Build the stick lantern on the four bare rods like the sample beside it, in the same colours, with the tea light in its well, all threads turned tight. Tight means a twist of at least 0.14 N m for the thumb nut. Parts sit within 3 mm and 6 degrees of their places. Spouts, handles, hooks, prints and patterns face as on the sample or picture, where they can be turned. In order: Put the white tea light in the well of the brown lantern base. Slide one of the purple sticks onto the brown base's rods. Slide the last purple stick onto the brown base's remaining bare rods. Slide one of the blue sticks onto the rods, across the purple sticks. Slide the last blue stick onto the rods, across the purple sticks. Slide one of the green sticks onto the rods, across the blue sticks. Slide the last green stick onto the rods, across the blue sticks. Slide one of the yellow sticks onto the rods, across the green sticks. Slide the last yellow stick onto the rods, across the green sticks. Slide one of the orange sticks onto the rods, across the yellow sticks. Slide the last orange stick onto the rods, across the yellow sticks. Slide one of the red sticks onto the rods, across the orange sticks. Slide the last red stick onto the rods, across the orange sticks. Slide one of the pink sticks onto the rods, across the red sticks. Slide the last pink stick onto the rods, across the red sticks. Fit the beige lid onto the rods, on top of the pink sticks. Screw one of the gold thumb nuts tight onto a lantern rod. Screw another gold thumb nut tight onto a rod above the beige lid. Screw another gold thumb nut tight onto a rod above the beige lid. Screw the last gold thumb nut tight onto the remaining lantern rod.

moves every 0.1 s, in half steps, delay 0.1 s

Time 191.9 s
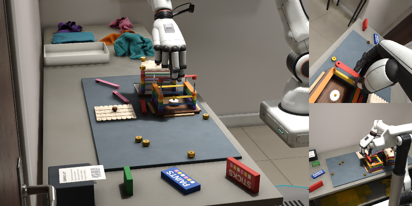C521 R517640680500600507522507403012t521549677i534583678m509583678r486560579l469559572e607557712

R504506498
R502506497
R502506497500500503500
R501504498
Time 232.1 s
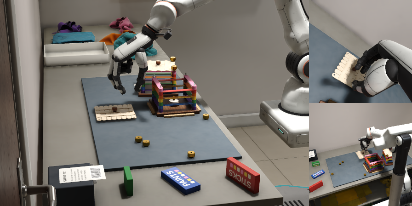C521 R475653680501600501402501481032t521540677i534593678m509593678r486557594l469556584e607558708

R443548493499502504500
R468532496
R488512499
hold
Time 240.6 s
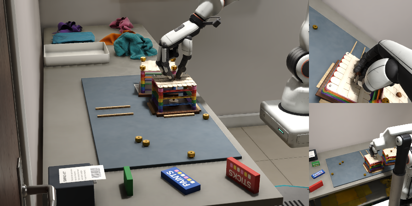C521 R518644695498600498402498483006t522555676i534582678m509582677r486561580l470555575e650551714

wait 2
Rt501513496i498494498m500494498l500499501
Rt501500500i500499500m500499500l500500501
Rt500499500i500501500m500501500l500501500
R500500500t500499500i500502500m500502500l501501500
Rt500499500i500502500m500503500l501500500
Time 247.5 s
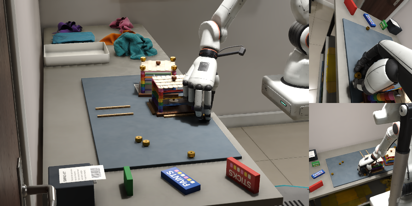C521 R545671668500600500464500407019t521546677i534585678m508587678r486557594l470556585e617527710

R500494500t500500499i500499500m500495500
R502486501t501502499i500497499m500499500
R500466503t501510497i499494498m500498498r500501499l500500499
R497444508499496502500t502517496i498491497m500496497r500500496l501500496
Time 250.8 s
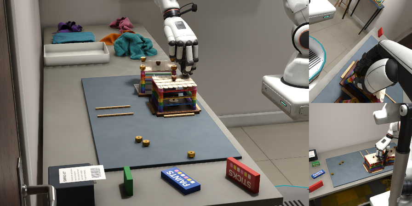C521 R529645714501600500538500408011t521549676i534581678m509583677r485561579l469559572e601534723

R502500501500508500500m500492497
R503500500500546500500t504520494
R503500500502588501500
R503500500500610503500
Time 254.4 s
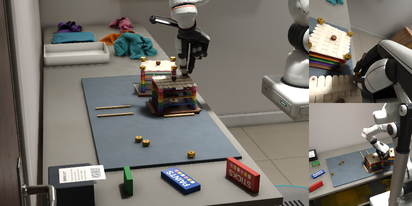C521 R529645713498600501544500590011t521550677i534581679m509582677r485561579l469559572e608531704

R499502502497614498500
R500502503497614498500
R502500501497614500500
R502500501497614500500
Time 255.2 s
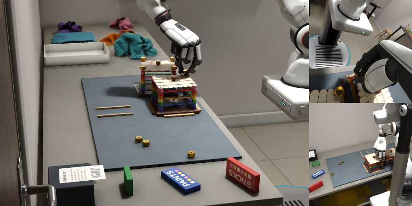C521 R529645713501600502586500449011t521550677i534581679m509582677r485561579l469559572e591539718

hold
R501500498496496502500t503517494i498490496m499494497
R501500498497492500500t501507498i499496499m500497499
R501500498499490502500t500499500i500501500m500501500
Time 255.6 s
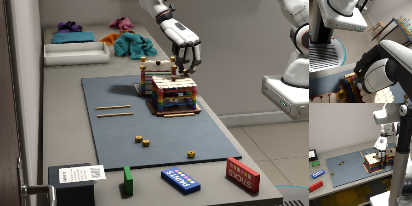C521 R529645713500600501583500444011t521550677i534581679m509582677r485561579l469559572e592538718

R501500498499490502500t500499500
R501500498500486500500t500498500i500502500m500502500
R501500498500476500500t500498500i500502500m500503500
R501500498500442500500t500496500i499505500m500505500r500500501l500500501
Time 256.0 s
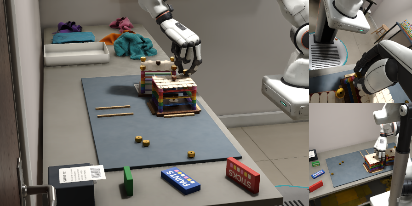C521 R529645713500600501587500451015t521547677i534583679m509584677r485561579l469559572e592539718

R503500500500408500500t500495500i499508499m500507500r500499502l500499502
R502498497500392500500t500497500i500506500r500497509l501497507
R504498498502388501500i500502500m500503501r500498506l502495507
R503498500503388500500i500499500m500499501r501496506l501498507
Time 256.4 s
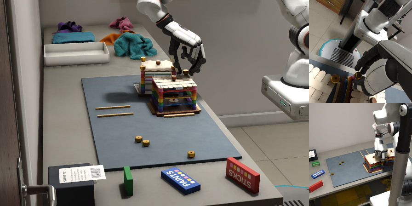C521 R529645713499600500600501508027t521543677i533591678m509591677r485559582l468558575e592539711

R503498500503388500500t500501500r501498505l500500504
R501496498503386500500m500499500l501501504
R503496500503386500500r500500503
R504498498502388501500r500500502l501500502
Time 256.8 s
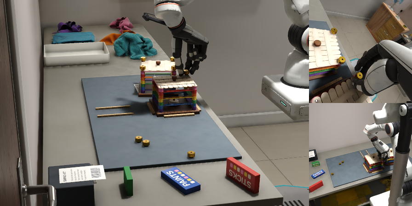C521 R529645713499600499560501580024t523544677i533590678m509590678r486556590l469556582e603533705

R504498501502386501500t499499500r499501502
R506500502502386501500t499498500
R504500501502390501500r500501502
R504500501500396500500
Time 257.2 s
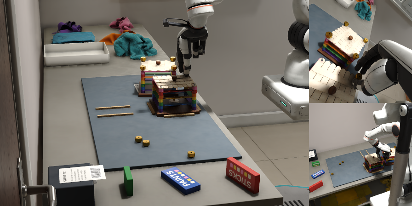C521 R529645713500600500479500598024t522544676i533590678m509590678r486557593l470556584e625525708

R506500502499402502500t498498500
R506500502499416502500
R506498502500430503500
R502498501499442504500t500501500
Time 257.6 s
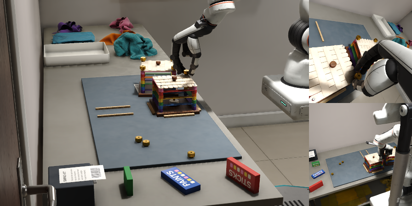C521 R529645713501600500420501559026t521542676i533590678m509590678r486557594l470556584e643524714

R502498501498452503500t501501500
R500498503499462502500
R500496503499468502500
R500498503497474500500
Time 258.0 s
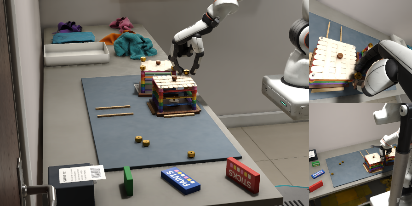C521 R530645713501600500403500525026t521543676i533590678m509590678r486557594l470556584e649524714

R499498502497478500500
R499498502499478502500
R500498503499480502500
R502500501500480500500
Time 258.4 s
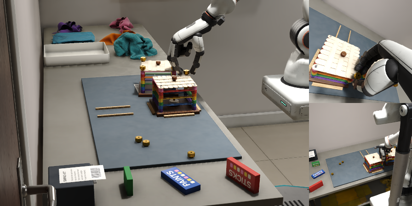C521 R529644713500600500400500507026t521543676i533590678m509590678r486557594l470556584e650524713

R500500500500480500500
R500498500500478500500
R500498500500476500500
R500500500500474500500
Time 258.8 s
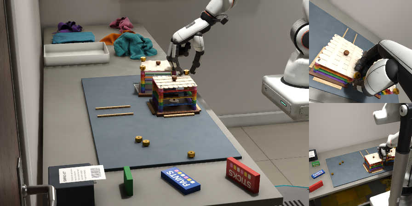C521 R530644713500600500400500491026t521543676i533590678m509590678r486557594l470556584e648524713

R502500501498468499500
R502500501498462499500
R499498502499454502500
R499500502499444502500
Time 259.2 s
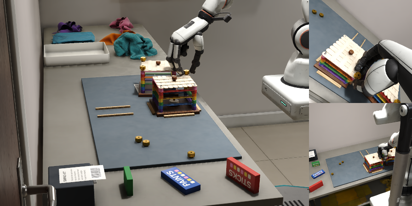C521 R530644713501600500405501468026t521543676i533590678m509590678r486557594l470556584e644524713

R499500502498434499500
R499500502498422499500
R500500503498410499500
R500500503500402497500
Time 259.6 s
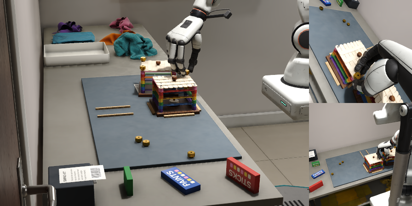C521 R529644713500600500431500427026t521543676i533590678m509590678r486557594l470556584e632524716

R500502503500396497500
R500502500500390497500
R502502501501390496500
R502502501501408496500
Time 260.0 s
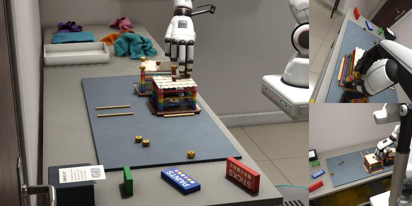C521 R529644713498600500501500400026t521543676i533590678m509590678r486557594l470556584e611529722

R500502503501450496500
R502502501502484497500
R503500502502498497500
hold
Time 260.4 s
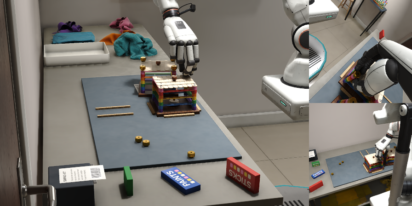C521 R529645713499600500543500410026t521543676i533590678m509590678r486557594l470556584e601534722

hold
R503500500501504498500t500504500i500495500m500495500
R503500500500508500500
R502498501500508500500t500504500i500494500m500494500
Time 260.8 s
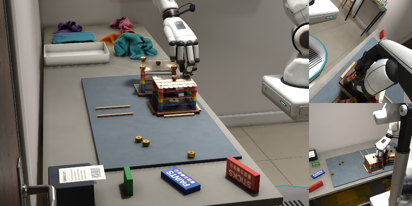C521 R529645713501600500542500409024t521544676i533589678m509589678r486557594l470556584e600534722

R502498501502508501500t500504500i500499499m500494499
R502498501502506501500t500504500i500500499m500494499
R502498501500508500500t500499500m500495500
R502498501500512500500t500503499i500497500m500499500r500500499
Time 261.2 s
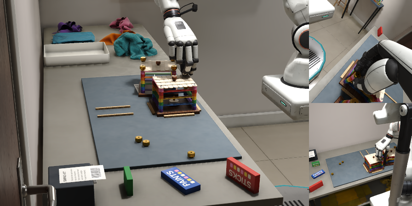C521 R529645713500600501537501407015t521548677i534586678m509582678r486557594l470556584e602533722

R502500501499522502500t501510497i499493499m500497498r500500496l500500497
R504500501499556502500t501512497l501500496
R504498501500590500500t501513497i499493498m500496498r500500496l501501496
R504498501500606503500t502514496m500496498r500500496l501501496
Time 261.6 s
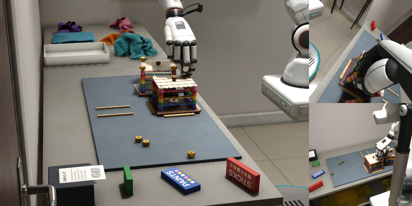C521 R529645713501600501515500401013t521549676i534585678m509580677r486557591l470556582e607531723

R503498500500608503500t503516495i498492497m499494497r499500496
R504498498500602503500t503518494i498491497r499500496l500501497
R504498498500594503500t503518494m499493497r500501496l500501497
R504498498502582504500r500501496l500501497
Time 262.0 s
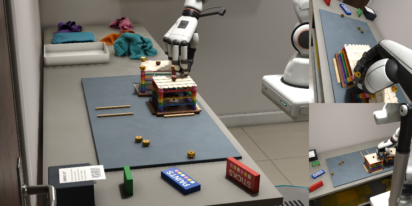C521 R529645713502600500441501419011t520549676i534584678m508580677r486557586l470557578e627525718

R503498500502572504500r500501496l500501497
R503498500502560504500
R501498498502550504500r500502497l500501498
R501498498502540501500
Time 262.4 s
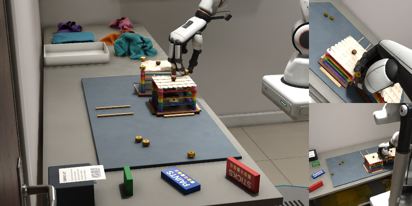C521 R530645713501600499407501462011t520550676i534584678m508580677r486558582l469559574e642523713

R501498498502532501500
R500498497502528501500t504517495i498490497r499502499
R500498497502524501500
R500498500503522500500
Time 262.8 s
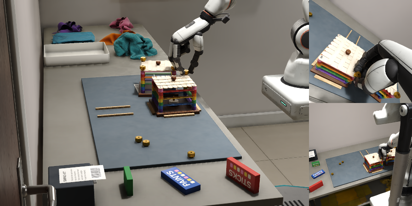C521 R530644713500600499401500488011t520550676i534584678m508580677r486560580l469559573e648524713

R500498500503520500500
R498498499502520501500
R500498500500520500500
R500500500500520500500
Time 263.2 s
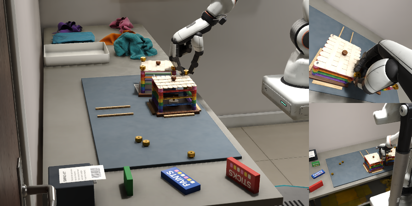C521 R530644713500600499400500505011t520550676i534584678m508580677r486561580l469559573e650524713

R500500500501522498500
R500498497501526498500
R498500499503530500500t505518494m500494497
R500500500503536500500
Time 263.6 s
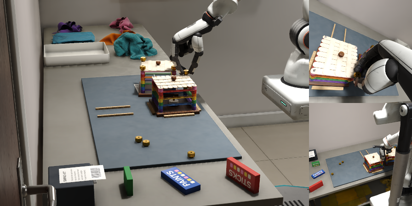C521 R530644713500600499402501522011t520550676i534584678m508580677r486561580l469559573e650524714

R498498499502542501500
R498498499500558500500
R498498499501576498500
R497500500503590500500
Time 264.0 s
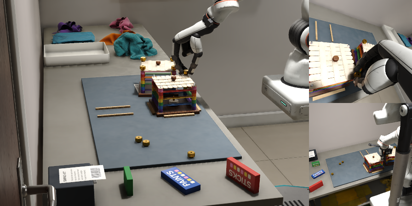C521 R530644713499600498415500553011t521550676i534584678m508580677r486561580l469559573e647524714

R496500499504596498500
R496500499502602497500
R497500498500610497500
R498500499500612497500
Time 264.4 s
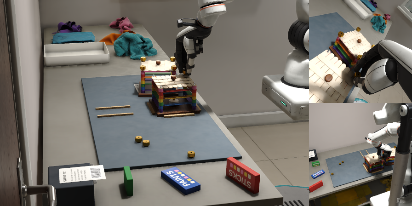C521 R529644713498600499471500596011t521550676i534584678m508580677r486561580l469559573e628525709

R499502502501612496500
R499502502500612497500
R499502502500612497500
R499500502497612498500
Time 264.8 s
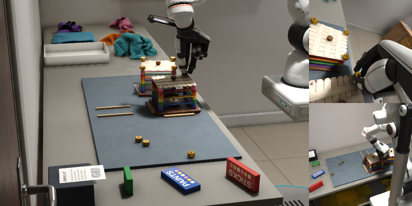C521 R529644712498600501552500586011t521550676i534584678m508580677r486561580l469559573e606531704

R499500502497614498500i497489496m500495498
R499498504498612499500
R502498504498612499500
R502498504497612500500
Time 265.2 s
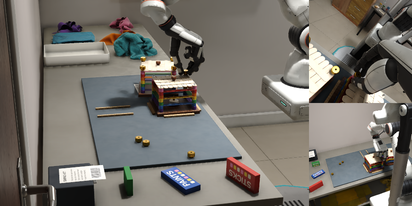C521 R529645712499600502598500519011t521550676i534584678m508580677r486561580l469559573e592539709

R502498504496608502500
R502498504496580502500
R503498502496538502500
R502498501497510500500
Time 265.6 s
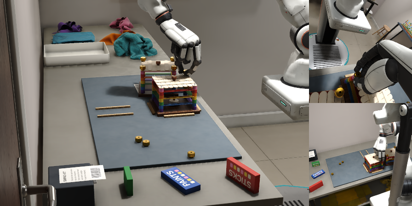C521 R529645713500600502585501447011t521550676i533584678m508580677r486561580l469559573e592539718

hold
Rt504514496i498491497m500496499l500500499
R503498500499498502500t503509498i499494498m500498499
R503498500499496502500t501503499i500498499m500499499l501500500
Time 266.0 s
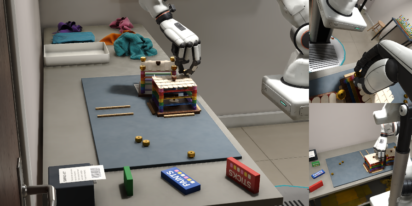C521 R529645713501600501582500443011t521550676i533584678m508580677r486561580l469559572e592539718

R503498502500492500500t499500500i500501500m500501500l500500501
R503498502500490500500t500499500
R502498501500490500500t500499500i500502500m500502500
R502498501500486500500t500498500i500502500m500503500l501500500
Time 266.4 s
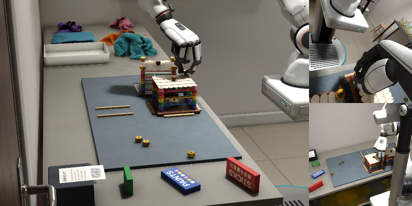C521 R529645713500600501585500447014t521548676i534586678m508581677r485561580l468559573e592539718

R503498500500476500500t500496500i500504500m500507500r500499502l501499502
R503500500500444500500t500496500m500509500r500500505l501498504
R503500500500408500500i500502500m501507500r500499506l501497508
R502498497502390501500m501503500r500499504l501499505
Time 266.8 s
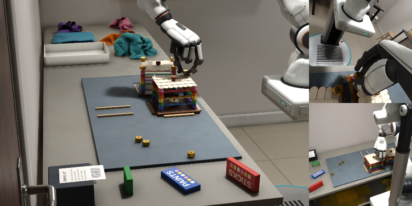C521 R529645713500600500595500468023t521544677i534590678m508588677r486560582l468558574e591539716

R502498497503388500500m501500500r501496506l500501504
R503498500503388500500r500498507l501500502
R503498500503388500500l501500502
R503496500503388500500r500500503l501500502
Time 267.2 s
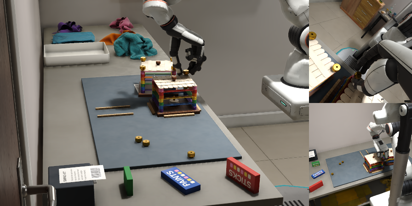C521 R529645713499600499587501548026t521543676i534590678m509590677r486557590l469557581e596536707

R503496500502388501500r500500502l500500502
R502498501502388501500l500499502
R504498501502388501500r500500501
R504498501502388501500l501499501
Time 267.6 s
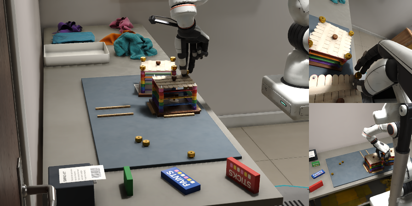C521 R529645713500600499522501598026t521543676i534590678m509590677r486557594l469557583e613529705

R504498501500390503500l501499501
R504498501500392503500
R504498501499400502500
R504498501499416502500
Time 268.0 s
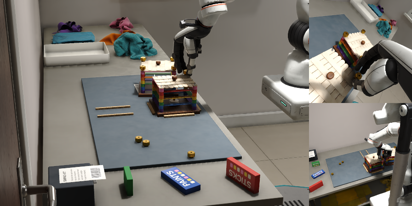C521 R529644713501600500443500582026t521543676i534590678m509590677r486557594l470555585e636524712

R502498501498430503500
R502498501498442503500
R502498501499452502500
R502498501499462502500
